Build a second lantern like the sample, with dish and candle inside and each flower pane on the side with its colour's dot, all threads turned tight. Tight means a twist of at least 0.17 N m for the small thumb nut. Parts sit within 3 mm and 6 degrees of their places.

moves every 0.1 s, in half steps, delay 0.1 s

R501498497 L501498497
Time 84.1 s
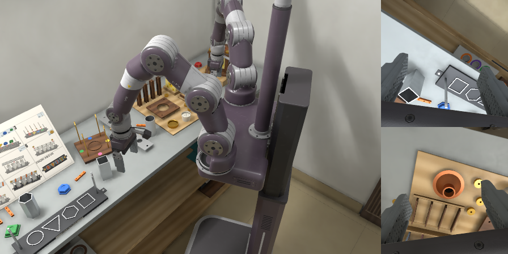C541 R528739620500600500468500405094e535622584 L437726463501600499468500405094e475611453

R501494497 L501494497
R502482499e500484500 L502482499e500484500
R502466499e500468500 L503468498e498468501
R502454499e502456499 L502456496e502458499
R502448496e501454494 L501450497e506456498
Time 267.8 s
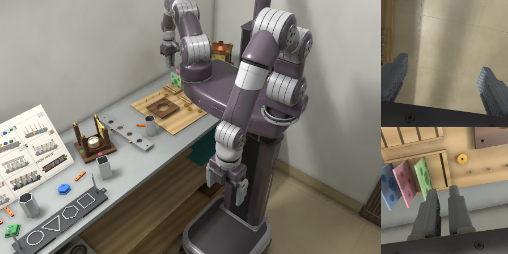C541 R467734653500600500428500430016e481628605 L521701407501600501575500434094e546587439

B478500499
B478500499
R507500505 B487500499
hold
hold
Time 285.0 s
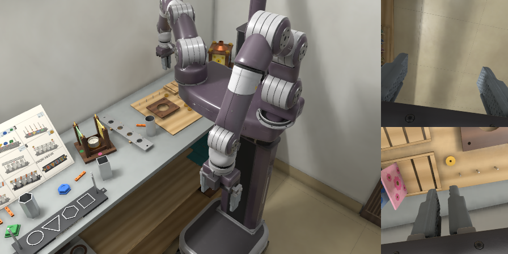C541 R463734649500600499429499430016e476629600 L516701402501600501575500434094e541587434

hold
hold
hold
hold
R498498496
hold
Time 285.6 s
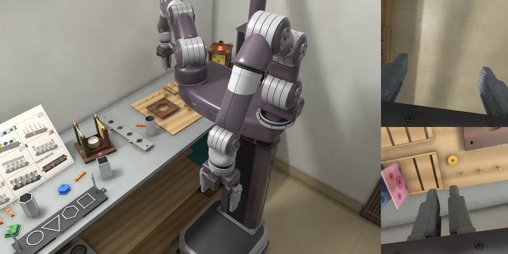C541 R463734649500600499429499430016e476629600 L516701402501600500575500434094e541587434

hold
hold
B496500500
B484501500
B470501500
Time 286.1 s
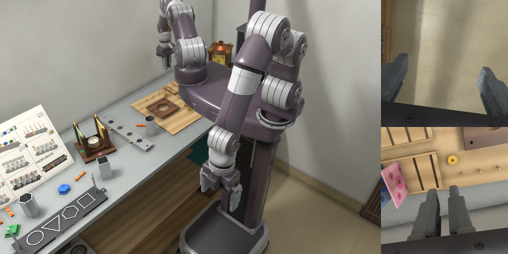C541 R464734650500600500429500430016e478629602 L517702403501600501575500434094e543587436

B459502500
B455502500
B458502500
B468501500
B485501500
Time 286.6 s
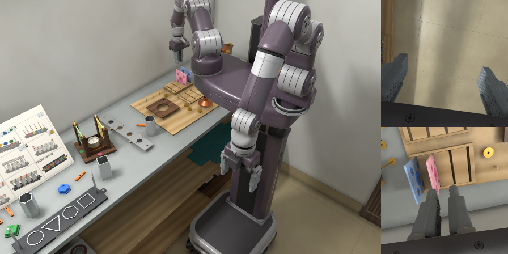C541 R481735668499600499429499430016e492629618 L535700421500600500575500434094e558587451

hold
hold
hold
R507500505
hold
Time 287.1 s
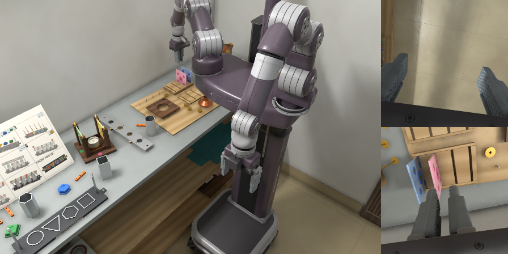C541 R479734666500600500429500430016e493629618 L533701419501600501575500434094e558587452

hold
hold
hold
hold
R502524504500500500510
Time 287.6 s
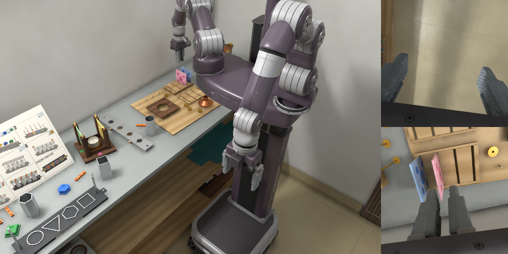C541 R480734666500600499429500430016e493629618 L534701420501600501575500434094e559587452

R503552512
R502570519
R502578519
R503570510
R502552504
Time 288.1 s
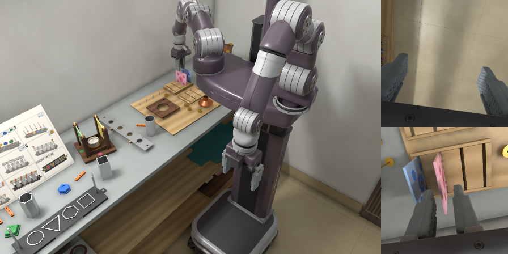C541 R480753671500600498429499430026e493648622 L534701420501600500575500434094e559587452

R502538499
R501528497
R501516497
hold
hold
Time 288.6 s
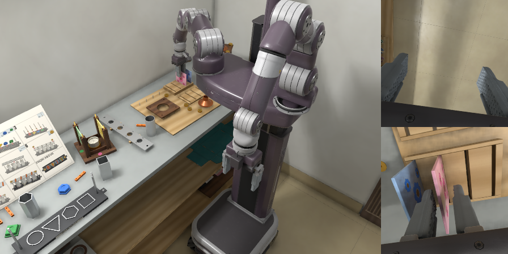C541 R480759671500600499429499430026e493655622 L534701420501600500575500434094e559587452

hold
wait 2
R499498498502500499474
hold
hold
R502498499
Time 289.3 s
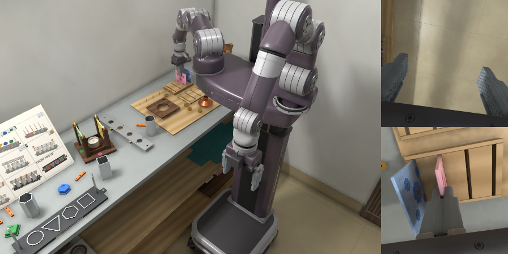C541 R480759671500600500429500430003e493655621 L534701420501600500575500434094e559587452

R502490499
R502474499
R501456497
R501442497
R501426497
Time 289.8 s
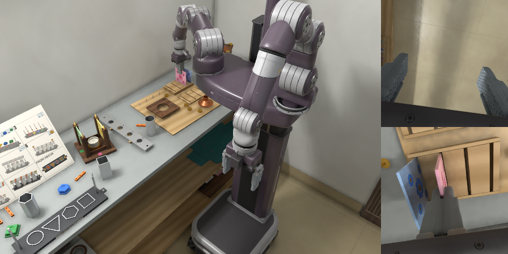C541 R480753671500600500429500430003e493646621 L534701420501600500575500434094e559587452

R501402497
R501388497
R501384497
R492396484498496501500
R475410463498490501500
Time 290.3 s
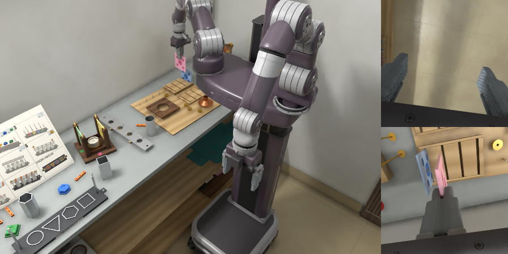C541 R480726670500600501429501430003e494623617 L534701420501600500575500434094e558587452

R456438437497482499500
R438470412497474499500
R429492399497470499500
R429498394498468501500
R432498395498468501500
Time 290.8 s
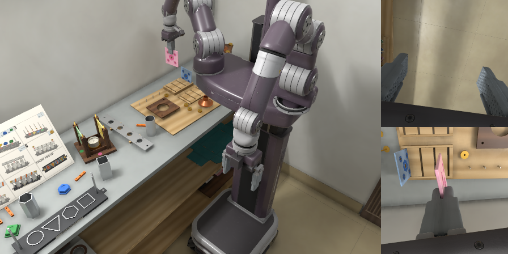C541 R465715650500600500445501416003e484608604 L534701420501600500575499434094e558587452

R432498395498468501500
R432498400498470501500
R432498400498470501500
R431498398498468501500
R428498397498468501500
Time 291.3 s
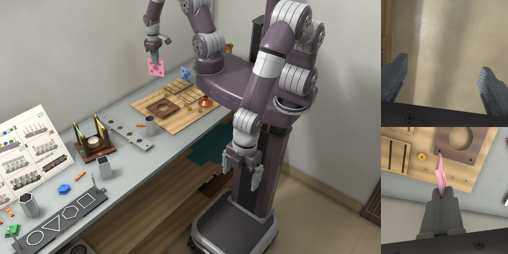C541 R446715623500600501472501404003e472603589 L534701420501600500575500434094e558587452

R431498398498470501500
R431498398498468501500
R431498398498468501500
R431498398498468501500
R432498400496468502500
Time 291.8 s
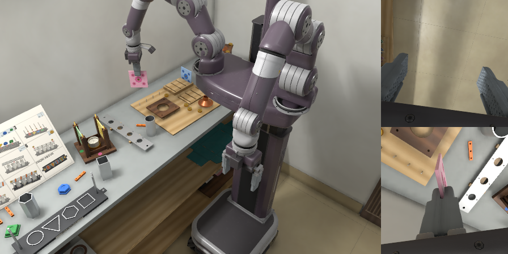C541 R426715595501600501501501400003e461602573 L534701420501600500575500434094e558587452

R431498398496470502500
R431498398498470501500
R430498401499468503500
R429498399499468503500
R431498398498468501500
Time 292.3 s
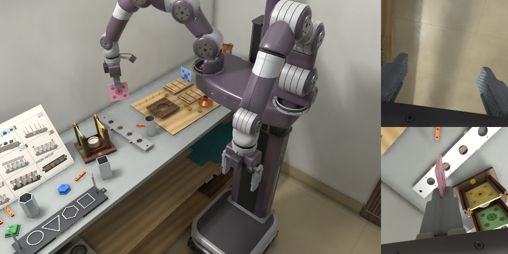C541 R406715568501600501530500405003e451607556 L533701420501600500575500434094e558587452

R436498404498470501500
R439498412499472503500
R452498428499478503500
R465498446498484501500
R479498466498490501500
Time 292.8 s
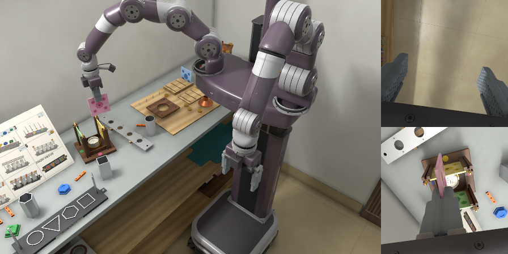C541 R390715545501600501552500415003e444615545 L533701420501600501575500434094e559587452

R493498486
R500498496499498503500
hold
hold
R500506482
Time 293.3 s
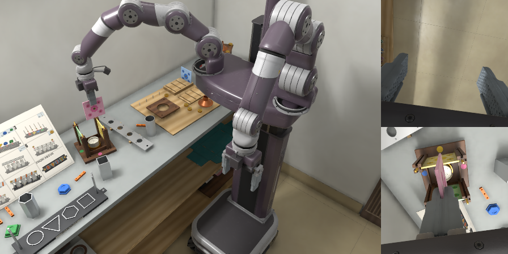C541 R388715542500600500555500417003e443616544 L534701420501600501575500434094e559587452

R497514461
R494520445
R493526439500500500500
R496526455
R501526475
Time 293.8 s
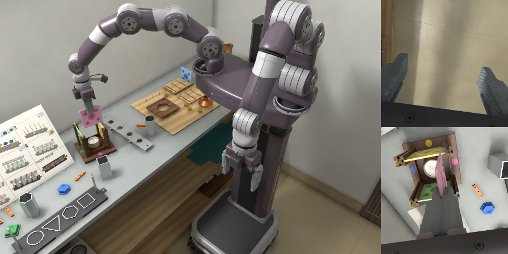C541 R386721530500600501555500417003e441623536 L533701420501600501575500434094e559587452

R503520492
R504514498
R503508501
hold
hold
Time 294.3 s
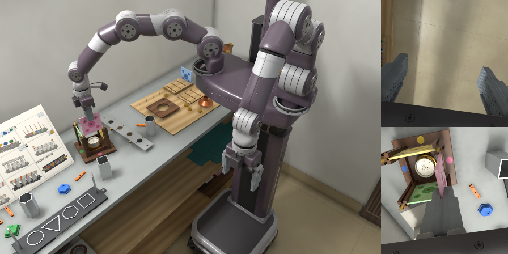C541 R386726528500600500555500417003e440626535 L534701420501600501575500434094e559587452

hold
hold
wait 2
R505496502
R506496504
hold
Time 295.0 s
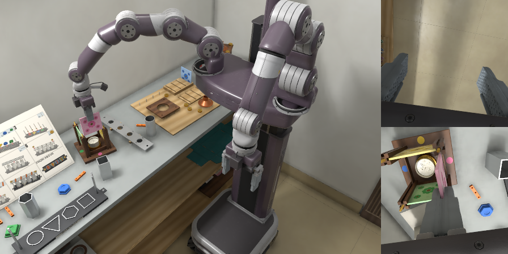C541 R386726528500600500555500417003e440625536 L533701420501600501575500434094e559587452

hold
hold
R502500499
R502504499
R504506500
R504504500
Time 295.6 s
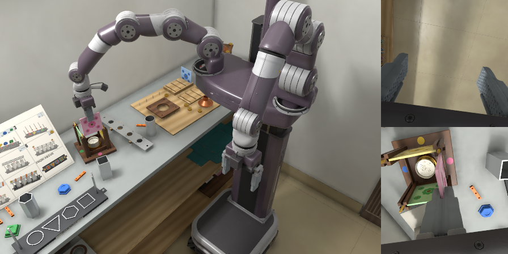C541 R386727528500600500555500417003e440626536 L533701420501600501575500434094e559587452

R503502501
hold
hold
hold
R502514499
R502530499
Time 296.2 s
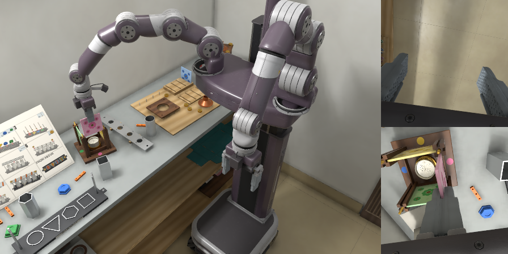C541 R386728528500600500555500417003e439628535 L534701420501600501575500434094e559587452

R502536499
R503536501
R503538501
R503538501
R502536499
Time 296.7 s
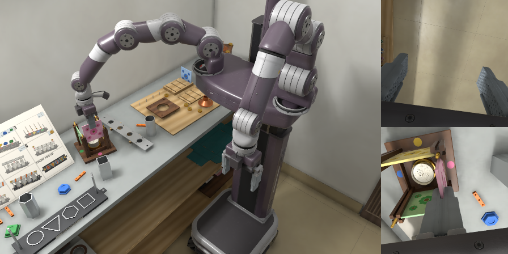C541 R386739528500600500555500417003e437637535 L533701420501600501575500434094e559587452

R503538501
R503536501
R504532500
R504522500
R504514500
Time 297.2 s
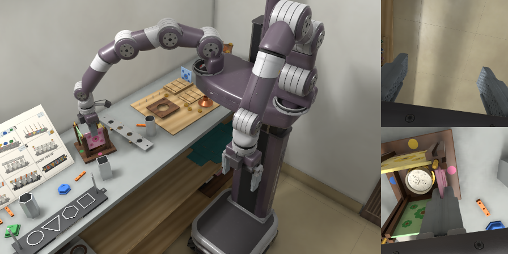C541 R386750528500600500555500417003e436645535 L533701420501600501575500434094e559587452

R503506501
hold
hold
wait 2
R502498499
hold
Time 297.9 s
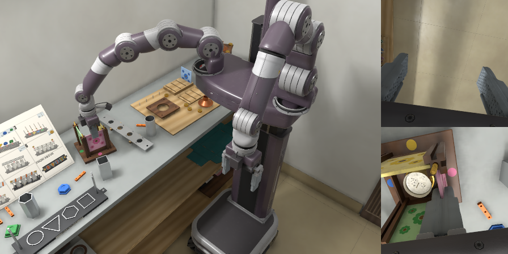C541 R386751528500600500555500417003e436647535 L533701420501600501575500434094e559587452

R504498500
hold
R503498501
hold
hold
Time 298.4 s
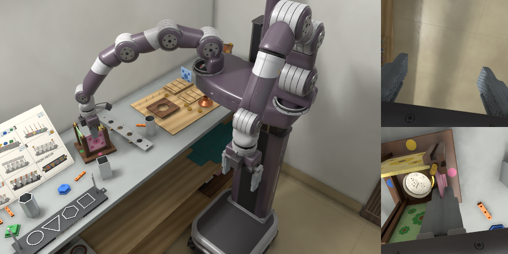C541 R386752528500600500555500417003e436647535 L534701420501600501575500434094e559587452

hold
R502496499500500500513
hold
hold
hold
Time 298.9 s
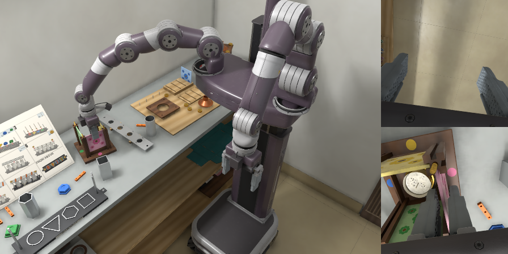C541 R386752528500600500555500417016e436647535 L533701420501600501575500434094e559587452

R504494500
R504482500
R503464501
R504438503
R510422511500502500500
R529432537500510500500
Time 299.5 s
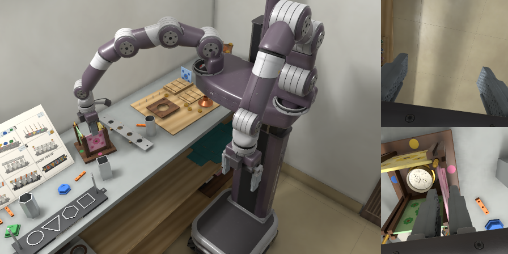C541 R386742529500600500555500417016e438635536 L533701420501600501575500434094e559587452

R551456569500520500500
R562478586499526498500
R566492595501528497500
R569498597501528497500
R570498595502528499500
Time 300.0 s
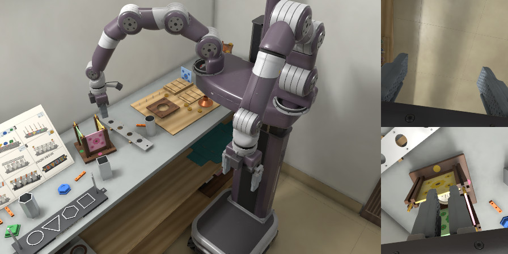C541 R400734549500600500537500407016e444620550 L534701420501600501575500434094e559587452

R569498593502528499500
R568498594501528497500
R569498596501528497500
R569498597502528499500
R569498596502528499500
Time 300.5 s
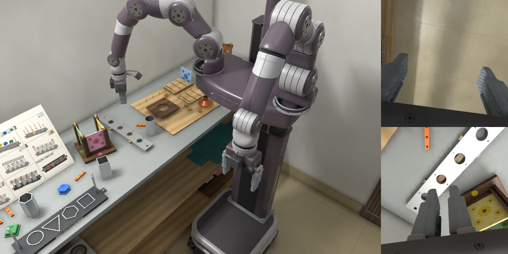C541 R418734575500600500511500401016e451615567 L534701420501600501575500434094e558587452

R569498596500528500500
R571498597502528499500
R570498595502528499500
R566498595502528499500
R569500596502528499500
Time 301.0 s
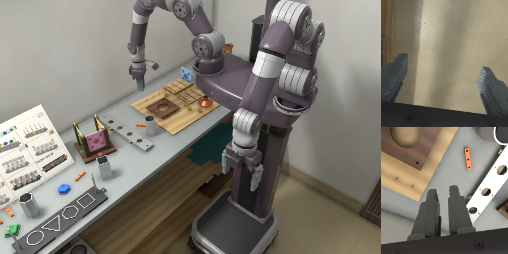C541 R436734601499600499484499401016e463614585 L534701420501600501575500434094e558587452

R569500596502528499500
R566498595502528499500
R569498596501528497500
R568500594501526497500
R567500597502528499500
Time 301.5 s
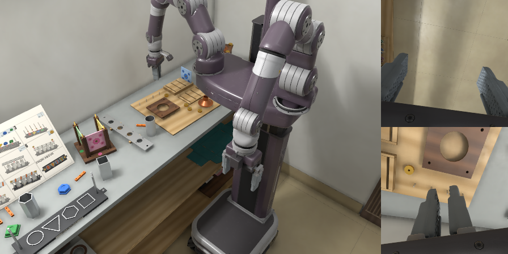C541 R455734627500600499459499409016e476616601 L534701420501600501575500434094e559587452

R567500597502528499500
R568498594502528499500
R567498592502528499500
R561500584502524499500
R551500573502520499500
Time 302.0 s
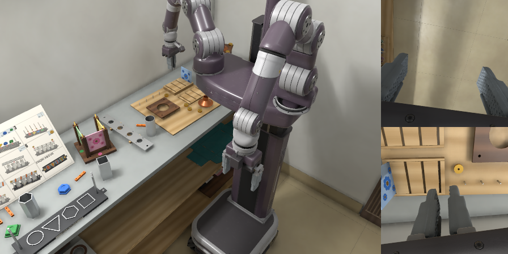C541 R472734653499600499437499422016e489623613 L534701420501600501575500434094e559587452

R541498558504518498500
R529498542504514498500
R517500521502506499500
hold
hold
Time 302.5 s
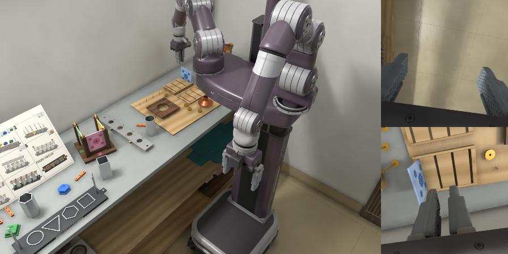C541 R481734664500600499428499430016e493628617 L534701420501600501575500434094e559587452

hold
hold
hold
R498498496
hold
hold
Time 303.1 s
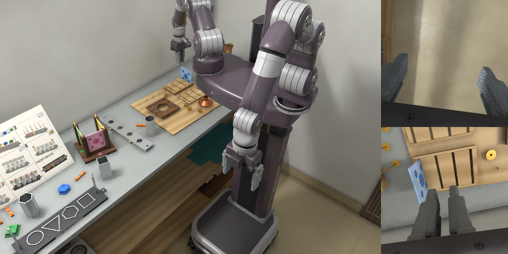C541 R480734664500600500428500430016e493627617 L534701420501600500575500434094e558587452

hold
B496500500
B484499500
B472498500
B468498500
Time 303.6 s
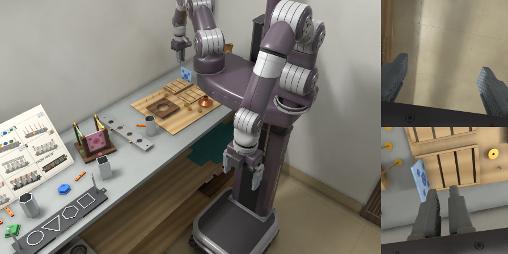C541 R483734668500600501428501430016e497627622 L537702424501600501575500434094e562587457

R508502507 B475498500
B488499500
hold
hold
hold
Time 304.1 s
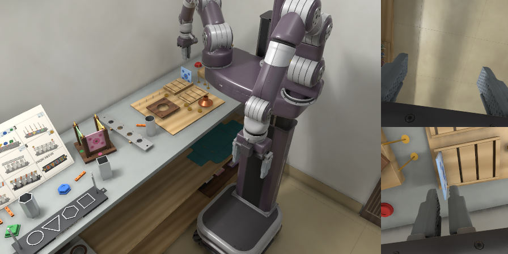C541 R487734674500600500428500430016e501627627 L541701430501600501575500434094e566588461

hold
hold
hold
hold
hold
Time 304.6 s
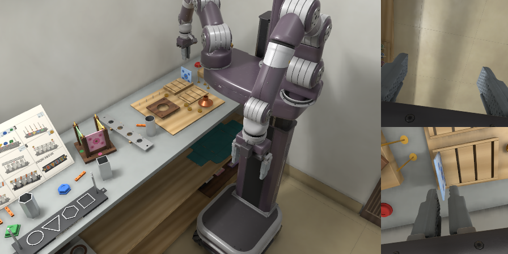C541 R488735675500600500428500430016e501627627 L542701431501600500575500434094e566587462

hold
R499522503500500500510
R501552511
R501572515
R499576516
